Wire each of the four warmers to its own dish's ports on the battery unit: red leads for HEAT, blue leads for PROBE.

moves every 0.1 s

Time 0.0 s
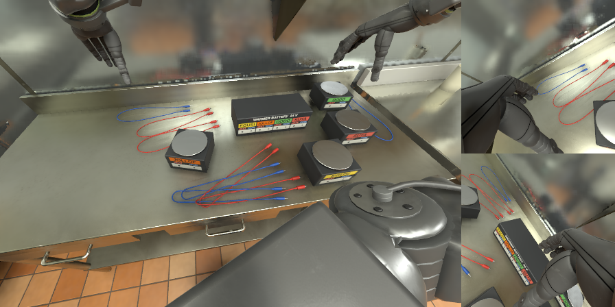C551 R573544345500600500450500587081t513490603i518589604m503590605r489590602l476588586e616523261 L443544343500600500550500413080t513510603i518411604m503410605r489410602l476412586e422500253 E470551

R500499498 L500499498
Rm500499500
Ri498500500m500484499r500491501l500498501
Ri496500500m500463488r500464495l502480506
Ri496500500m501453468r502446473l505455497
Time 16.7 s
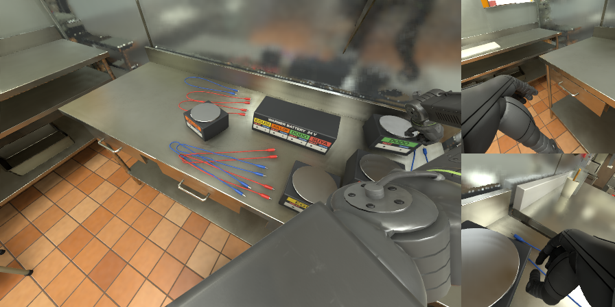C551 R673612355514594531592500460003t515528591i515550592m505537562r492534555l482533550e616542286 L360587295534584543576503435080t513510603i518411604m503410605r489410602l476412586e379547187 E470551

R500499498
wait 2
R496485501500497500500t500495500i499505500
R489471504500493500500
R474464512499484500500t500496500
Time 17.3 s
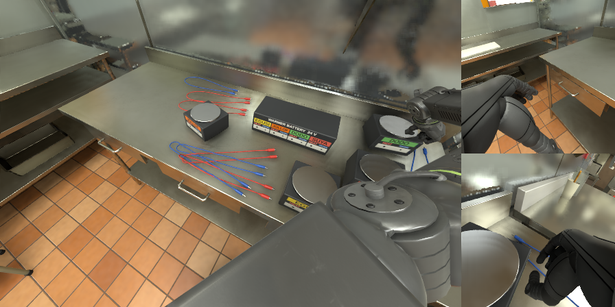C551 R672609355513594531593500462008t515525591i515554592m505537562r492534555l482533550e616540285 L360587295534584543576503435080t513510603i518411604m503410605r489410602l476412586e379547187 E470551

R459467519498475501500
R447475525497467501500
R441483529497463501500
R438489530497461500500
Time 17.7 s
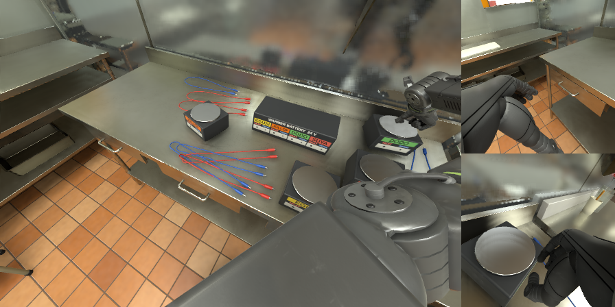C551 R657600362503595531600500492010t515523591i515555592m505537562r492534555l482533550e617535280 L360587295534584543576503435080t513510603i518411604m503410605r489410602l476412586e380547187 E470551

R437494531497460500500
R437497530497460500500
R437499530497460500500
R436499531498460499500
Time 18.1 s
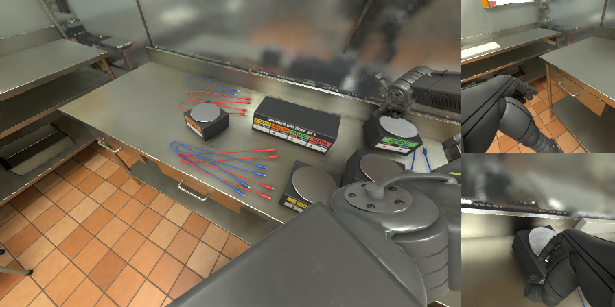C551 R640599371492596527596500529010t515523591i515555592m505537562r492534555l482533550e617534280 L360587295534584543576503435080t513510603i518411604m503410605r489410602l476412586e379547187 E470551

R436499531498460499500
R436500532498460499500
R436500532498461499500
R436500532498461498500
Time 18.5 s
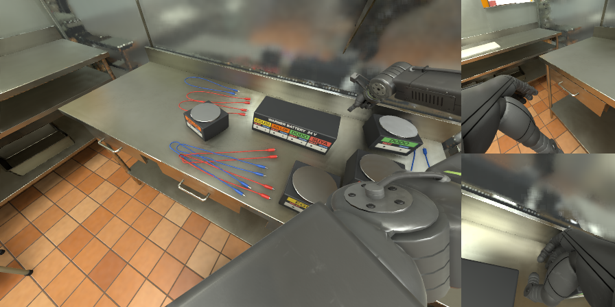C551 R620599381484597518575500566010t515523591i515555592m505537562r492534555l482533550e616538285 L360587295534584543576503435080t513510603i518411604m503410605r489410602l476412586e380547187 E470551

R437500530499462498500
R445499526499466498500
R455499521500472499500
R471499513500482499500
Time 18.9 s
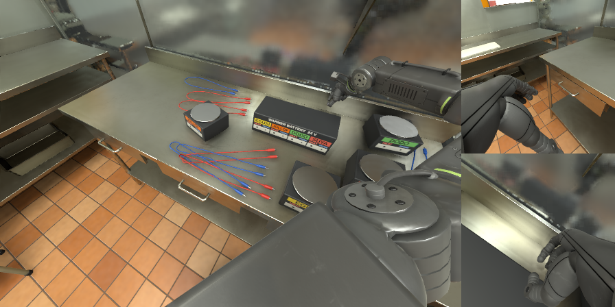C551 R601599390481598509543500590010t515523591i515555592m505537562r492534555l482533550e614544293 L360587295534584543576503435080t513510603i518411604m503410605r489410602l476412586e380547187 E470551

hold
hold
R498499500
hold
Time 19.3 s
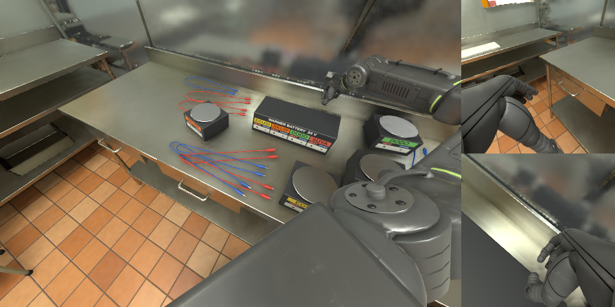C551 R596599393481598507533500595010t515523591i515555592m505537562r492534555l482533550e613545295 L360587295534584543576503435080t513510603i518411604m503410605r489410602l476412586e380547187 E470551

hold
hold
B500501495
B501504487
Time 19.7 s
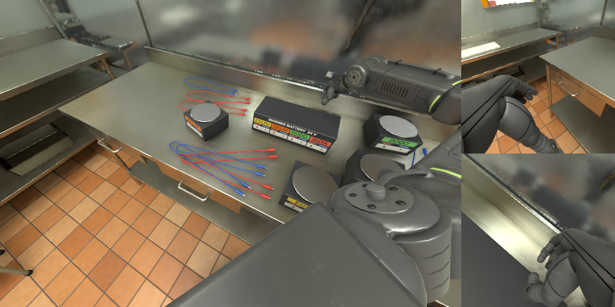C551 R595599393481598507533500595010t515523591i515555592m505537562r492534555l482533550e613545295 L360587295534584543576503435080t513510603i518411604m503410605r489410602l476412586e380547187 E470551

B501507477
B501510468
B502512459
B503514451
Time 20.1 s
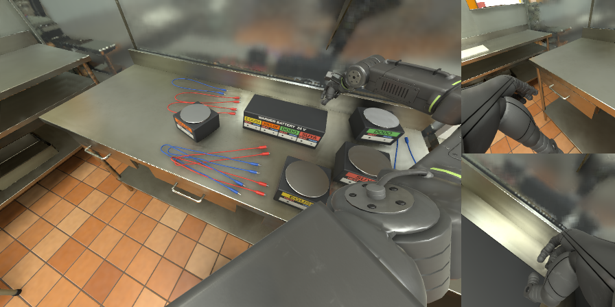C551 R595599393481598507533500594010t515523591i515555592m505537562r492534555l482533550e613545293 L360587295534584543576503435080t513510603i518411604m503410605r489410602l476412586e378547189 E470551

B503516443
B503518436
B503520430
B504522426
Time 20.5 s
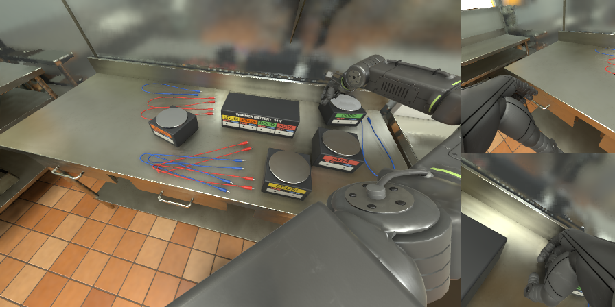C551 R595599393481598507533500594010t515523591i515555592m505537562r492534555l482533550e613545295 L360587295534584543576503435080t513510603i518411604m503410605r489410602l476412586e379547187 E470551

B504523422
B505523419
B505524418
B505524417
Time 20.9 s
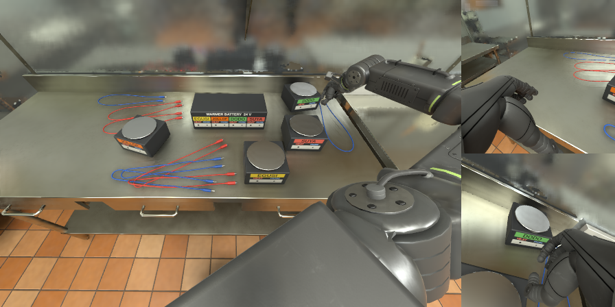C551 R595599393481598507533500594010t515523591i515555592m505537562r492534555l482533550e613545295 L360587295534584543576503435080t513510603i518411604m503410605r489410602l476412586e380547187 E470551

B504524418
B504523420
B504522424
B504521428
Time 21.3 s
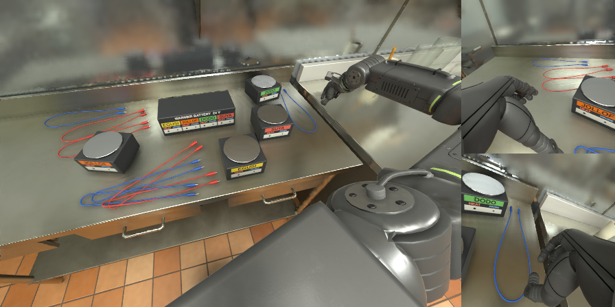C551 R595599393481598507533500594010t515523591i515555592m505537562r492534555l482533550e613545295 L360587295534584543576503435080t513510603i518411604m503410605r489410602l476412586e380547187 E470551

B504519433
B504517439
B503516446
B502514454
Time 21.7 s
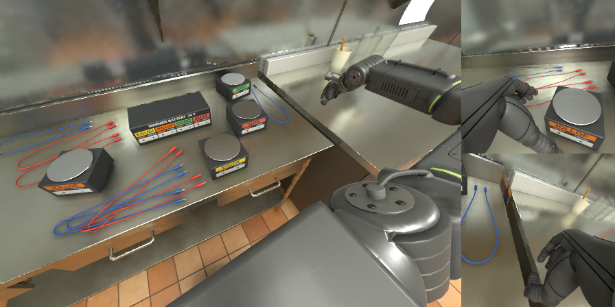C551 R595599393481598507533500594010t515523591i515555592m505537562r492534555l482533550e614545293 L360587295534584543576503435080t513510603i518411604m503410605r489410602l476412586e378547189 E470551

R501499498 B502511462
B501508472
B500505481
B500502491
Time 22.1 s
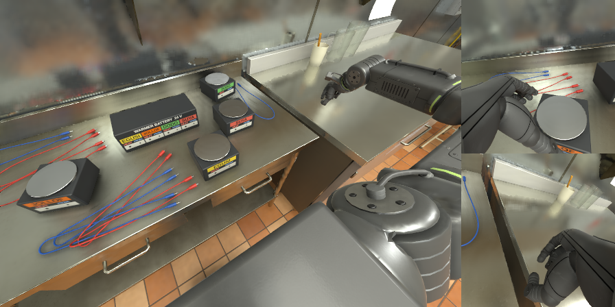C551 R596599393481598507533500594010t515523591i515555592m505537562r492534555l482533550e613545295 L360587295534584543576503435080t513510603i518411604m503410605r489410602l476412586e380547187 E470551

hold
hold
hold
hold
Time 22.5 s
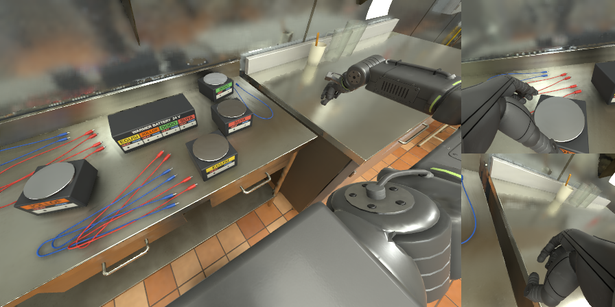C551 R595599393481598507533500594010t515523591i515555592m505537562r492534555l482533550e613545295 L360587295534584543576503435080t513510603i518411604m503410605r489410602l476412586e380547187 E470551

R489499504500493499500
R476499510500486499500
R461499519500477498500
R450500524500471498500
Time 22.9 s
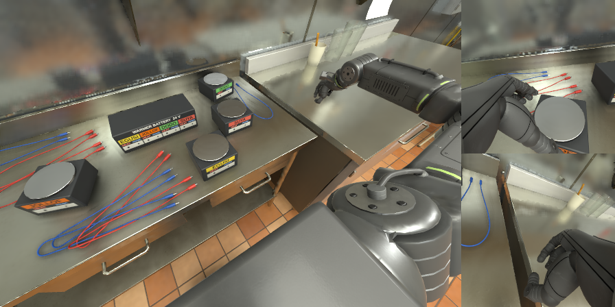C551 R588599397481598503517500598010t515523591i515555592m505537562r492534555l482533550e611548298 L360587295534584543576503435080t513510603i518411604m503410605r489410602l476412586e380547187 E470551

R444504527500467498500
R441510528500465498500
R441519527501465497500
R443529526501466497500
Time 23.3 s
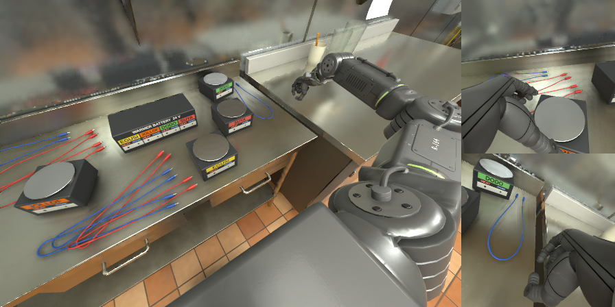C551 R570603406484599496480501598010t515523591i515555592m505537562r492534555l482533550e602558311 L360587295533584543576503435080t513510603i518411604m503410605r489410602l476412586e380547187 E470551

R448541523502470498500
R455552520502474498500
R466557514502480499500
R477557509501487499500
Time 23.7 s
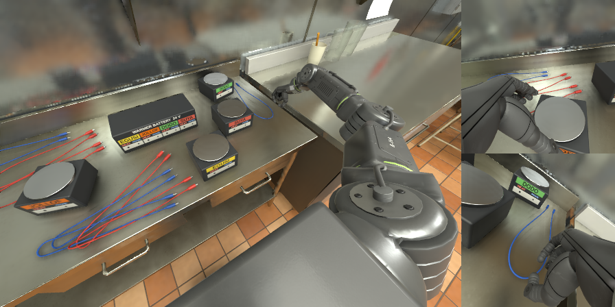C552 R556619412487599493453500588010t515523591i515555592m505537562r492534555l482533550e587569321 L361587294534584543576503435080t513510603i518411604m503410605r489410602l476412586e380547186 E470551

R488549504501493499500
R495539501
R499525499
hold
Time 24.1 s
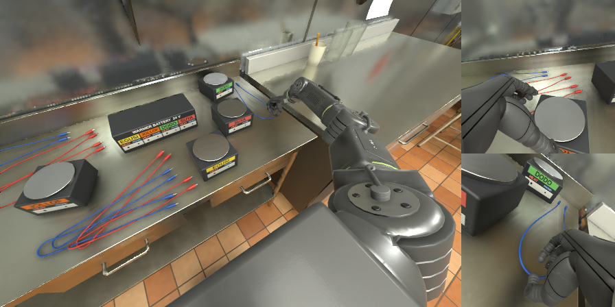C552 R554631413488599493450500586010t515523591i515555592m505537562r492534555l482533550e579575324 L361587294534584543576503435080t513510603i518411604m503410605r489410602l476412586e380547186 E470551

hold
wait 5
R501499499
hold
hold
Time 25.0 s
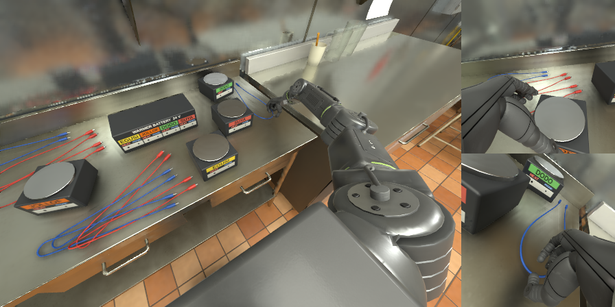C551 R554632413488599493450500587010t515523591i515555592m505537562r492534555l482533550e578576324 L361587294534584543576503435080t513510603i518411604m503410605r489410602l476412586e380547186 E470551

hold
R500505500500505500500
R500511501500511500500
R500517502500516500500
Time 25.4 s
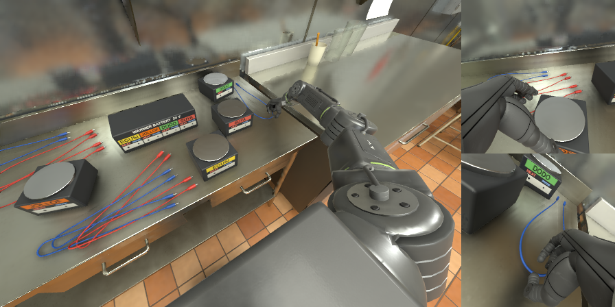C551 R554634414488599493456500590010t515523591i515555592m505537562r492534555l482533550e578576324 L361587294534584543576503435080t513510603i518411604m503410605r489410602l476412586e380547186 E470551

R500519502500518500500
R499517502501517500500e501503498
R499515501501515500500
R500509500501510500500
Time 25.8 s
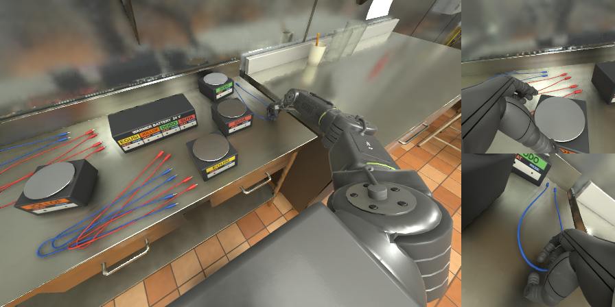C551 R554639415487599496473500596010t515523591i515555592m505537562r492534555l482533550e579578323 L361587294534584543576503435080t513510603i518411604m503410605r489410602l476412586e380547186 E470551

R500505499
hold
hold
R500499499
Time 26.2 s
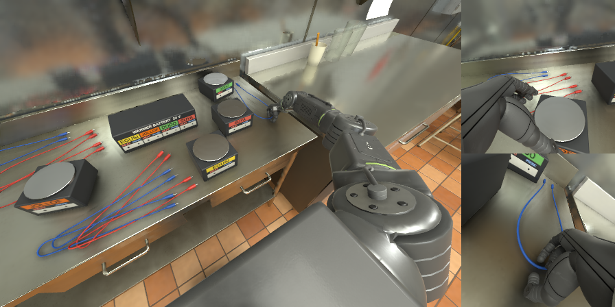C551 R554640415487599497476500597010t515523591i515555592m505537562r492534555l482533550e579578323 L361587294534584543576503435080t513510603i518411604m503410605r489410602l476412586e380547186 E470551

hold
Rt500503500i500497500
Rt500505500i501494500
hold
Ri501494500
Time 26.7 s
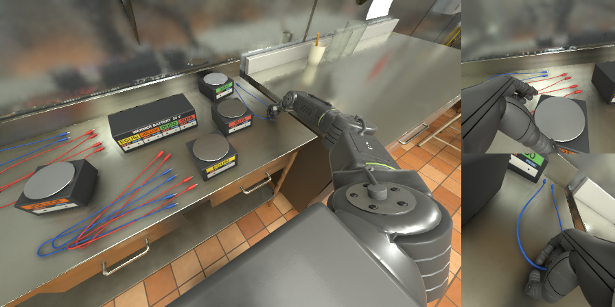C551 R554640415487599497475500597003t515528591i515550592m505537562r492534555l482533550e579578323 L361587294534584543576503435080t513510603i518411604m503410605r489410602l476412586e380547186 E470551

Ri501494500
Rt500501500i500494500
Rt500502500i501494499
Rt500504500i501495499
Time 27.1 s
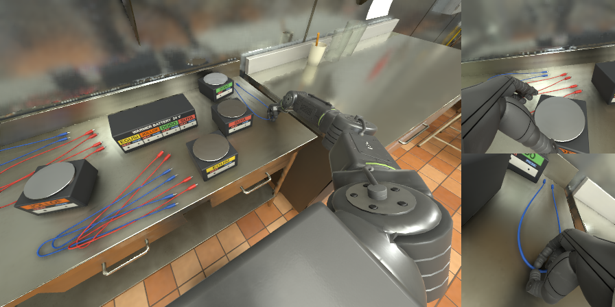C551 R554640415487599497475500597000t515529591i516544592m505537562r492534555l482533550e579578323 L361587294534584543576503435080t513510603i518411604m503410605r489410602l476412586e380547186 E470551

R501498498t500504500i501495498
R504495493t500505499
R508491487t500506499
R513490478t500502499i500498499
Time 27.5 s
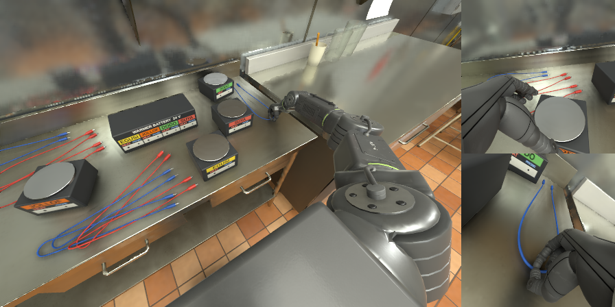C552 R555639413487599497475500597000t515531592i516543593m505537562r492534555l482533550e582577322 L361587294534584543576503435080t513510603i518411604m503410605r489410602l476412586e380547186 E470551

R517490470t500505497i500495497m500500499r500500499
R520492464t501508495i502492494m500500497r500500497l501500498
R521494462t501510494i502491493
R522496461m500500497
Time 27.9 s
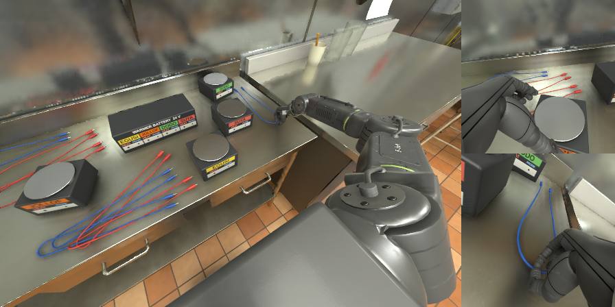C551 R560637404487599498476499597000t515531591i516542592m506537560r492534553l482533548e594572315 L361587294534584543576503435080t513510603i518411604m503410605r489410602l476412586e380547186 E470551

R522498461i502491494m500500497r500500498l501500498
R522500461t501509495r500500498
R521501462m500500497r500500498l500500498
R520503464r500500498l500500498
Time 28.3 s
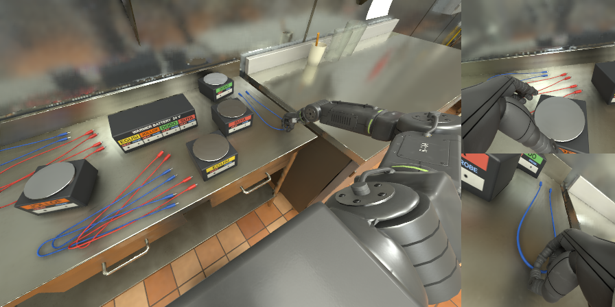C551 R568637391487599497476499597000t515531591i516542592m506537556r492534551l483533546e604564307 L360587295534584543576503435080t513510603i518411604m503410605r489410602l476412586e380547187 E470551

R518504468m500500497r500500498
R514506475r500500498l500500498
R510507481m500500498r500501498l500501498
R506506488m500501498
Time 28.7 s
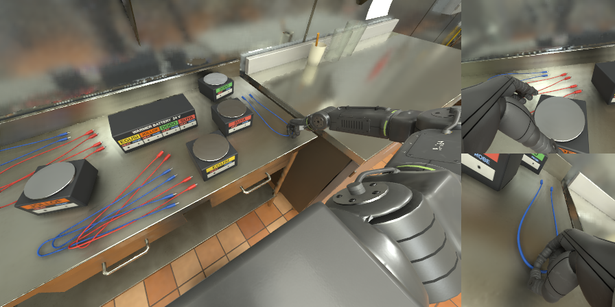C551 R572639384487599497476500597000t515531591i516542592m506537554r492534548l482533544e608557303 L360587295534584543576503435080t513510603i518411604m503410605r489410602l476412586e380547187 E470551

hold
R502501497r499501499l500501499
hold
hold
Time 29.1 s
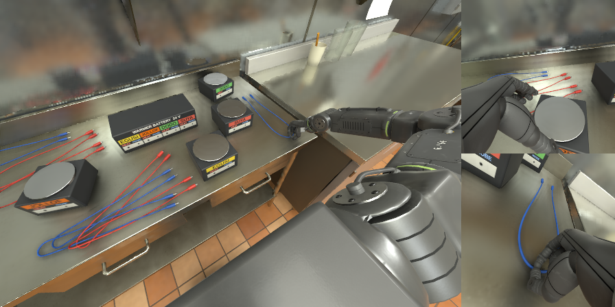C551 R573640383487599497476500597000t515531591i516542592m506538552r491535547l482534543e608557303 L360587295534584543576503435080t513510603i518411604m503410605r489410602l476412586e380547187 E470551

Rr500501499l500501500
R500499499r500501500
Rt501505496i501496496m500500502r500500501l500500501
R500498499t500498498i499506498m500498506r500499505l501498504
R500497499t500493500i499512500m500500507r500497505l500499504
R500494499t500492500i499513500r500499506l500499503
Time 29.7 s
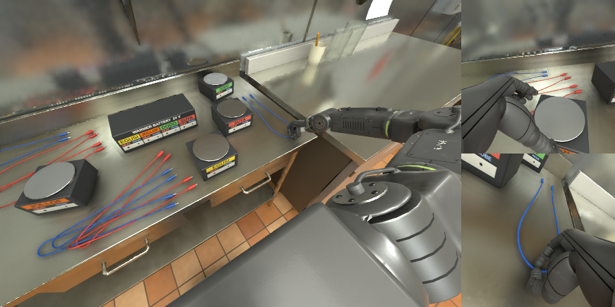C551 R573639383487599497476500597000t515531590i516545590m506536556r492535550l482534545e608557303 L360587295534584543576503435080t513510603i518411604m503410605r489410602l476412586e380547187 E470551

R500484499i499508501m500500502
R500472499m500499503r500501503l500500501
R500462499r500500502l500500501
R500458499l500500501
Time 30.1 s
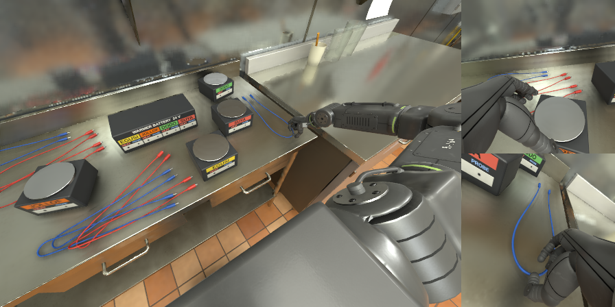C551 R573633383487599497476500597010t515524590i515556592m506536561r492534555l481534548e610553301 L360587295534584543576503435080t513510603i518411604m503410605r489410602l476412586e380547187 E470551

R500467499l500500501
Rl500500501
Rl501499502
hold
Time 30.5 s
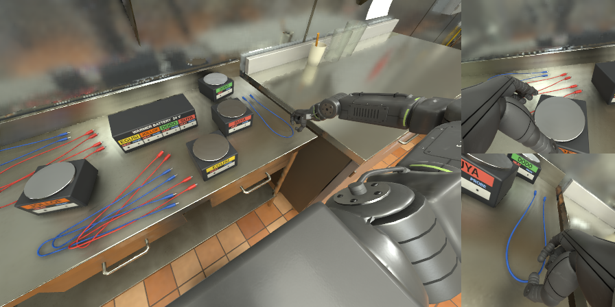C551 R573625383487599497476500597010t515523590i515556592m506536562r492534556l482533549e611549299 L360587295534584543576503435080t513510603i518411604m503410605r489410602l476412586e380547187 E470551

hold
hold
R500484499
R498468501500502501500
R492451509499509502500
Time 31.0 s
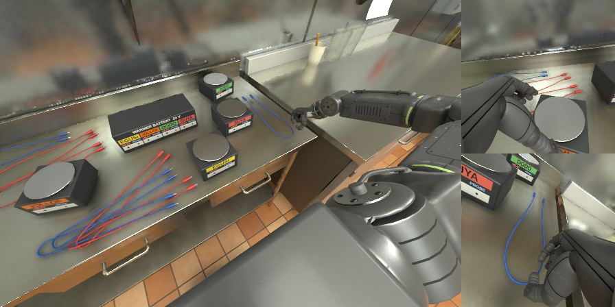C551 R573621383486599497476500597010t515523590i515556592m506536562r492534556l482533550e611547298 L360587295534584543576503435080t513510603i518411604m503410605r489410602l476412586e380547187 E470551

R485444518498517504500
R477447527498525506500
R470455534499531508500
R465467538500535509500
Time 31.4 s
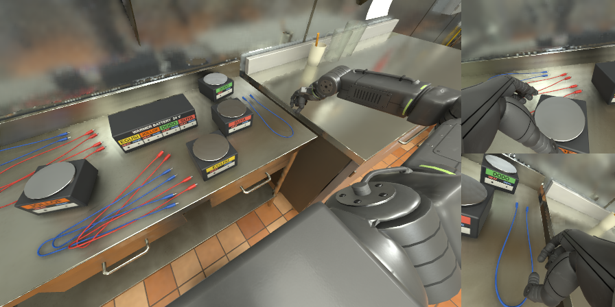C551 R566605391480598498498502600010t515523590i515556592m506536562r492534556l482533550e609550301 L360587295534584543576503435080t513510603i518411604m503410605r489410602l476412586e380547187 E470551

R462478539500537509500e467542539
R459487538501538509500e459541541
R457493536502537509500
R459498530503532507500
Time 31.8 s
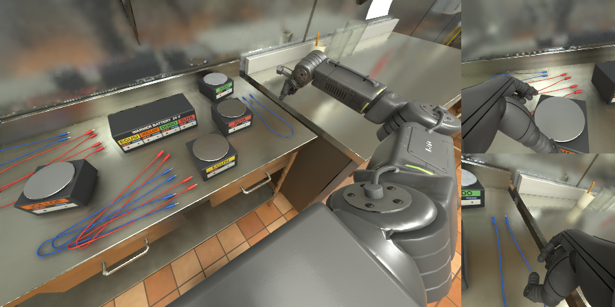C551 R554599403472596507537504593010t515523590i515556592m506536562r492534556l482533550e599563313 L360587295533584543576503435080t513510603i518411604m503410605r489410602l476412586e380547186 E470551

R466502523504526506500
R477502514503517503500
hold
hold
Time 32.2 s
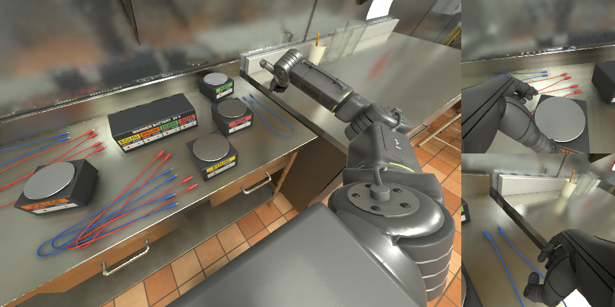C552 R545600410470594517557504582010t515523590i515556592m506536562r492534556l482533550e589568320 L361587294534584543576503435080t513510603i518411604m503410605r489410602l476412586e380547186 E470551

hold
hold
hold
hold
hold
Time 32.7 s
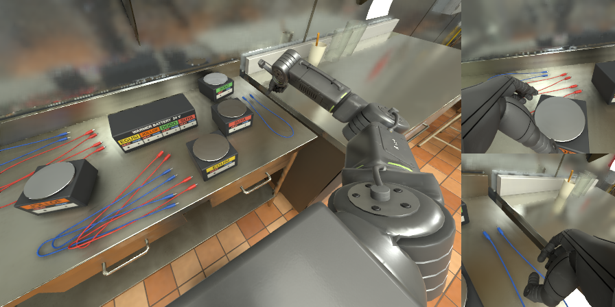C551 R545600410470594517558503582010t515523590i515556592m506536562r492534556l482533550e588569321 L361587294534584543576503435080t513510603i518411604m503410605r489410602l476412586e380547186 E470551

R500500499
R501501500
hold
hold
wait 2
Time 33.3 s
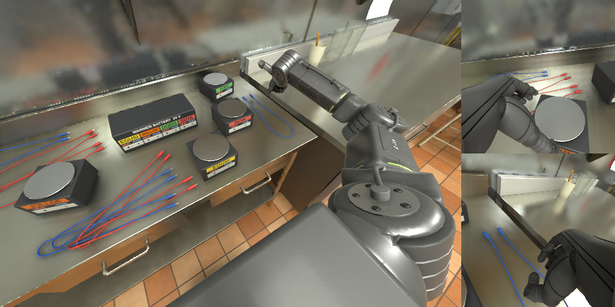C551 R545600410470594517558503582010t515523590i515556592m506536562r492534556l482533550e588569321 L361587294534584543576503435080t513510603i518411604m503410605r489410602l476412586e380547186 E470551

B503498500
B513491500
B526482501
B537475501
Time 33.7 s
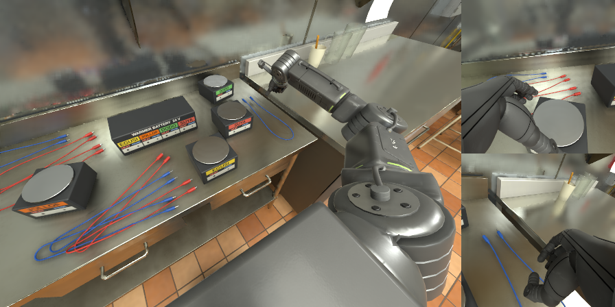C551 R545599411470594518558503582010t515523590i515556592m506536562r492534556l482533550e588569324 L360587296534583544576503435080t513510603i518411604m503410605r489410602l476412586e380547190 E470551

B543471501
R501503504 B544470501
B539473502
B529480501
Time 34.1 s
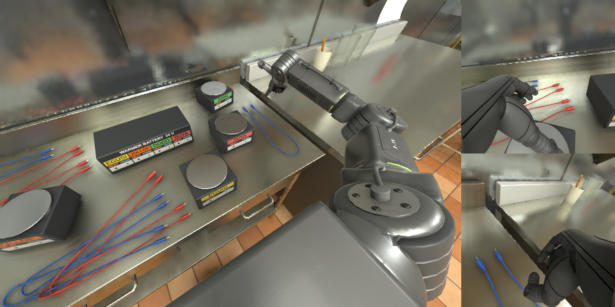C552 R545601410470594517558504582010t515523590i515556592m506536562r492534556l482533550e588569319 L361587294534584542576502435080t513510603i518411604m503410605r489410602l476412586e380546184 E470551

B515489500
hold
hold
hold
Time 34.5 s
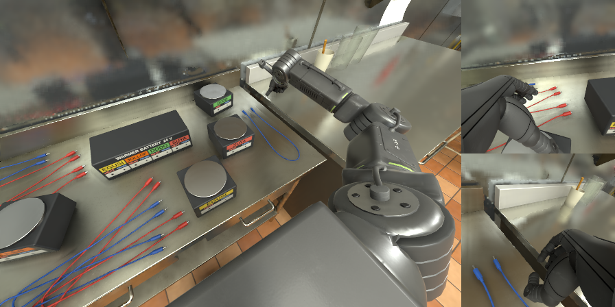C551 R545600409470594517558503582010t515523590i515556592m506536562r492534556l482533550e589569320 L361586294533584543576503435080t513510603i518411604m503410605r489410602l476412586e380547185 E470551

hold
hold
hold
hold
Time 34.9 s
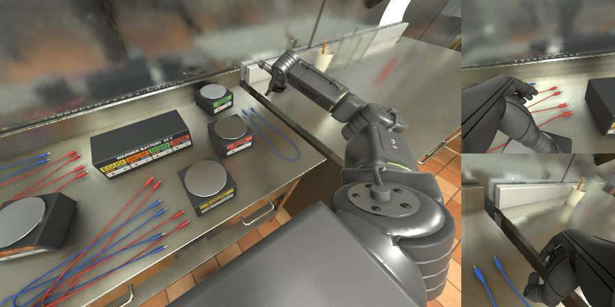C552 R545601410470594517558504582010t515523590i515556592m506536562r492534556l482533550e588569320 L361587294534584543576503435080t513510603i518411604m503410605r489410602l476412586e380547186 E470551

hold
hold
hold
hold
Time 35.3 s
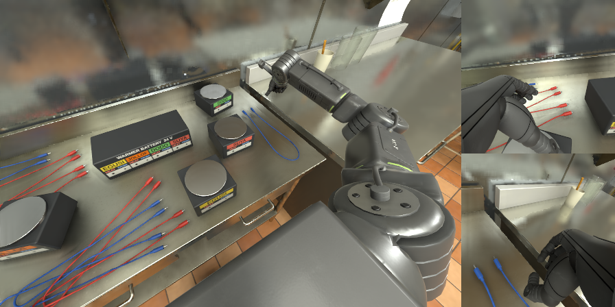C551 R545600410470594517558503582010t515523590i515556592m506536562r492534556l482533550e588569321 L361587295534584543576503435080t513510603i518411604m503410605r489410602l476412586e380547187 E470551

hold
hold
R492503504501506502500
R481508510502513503500
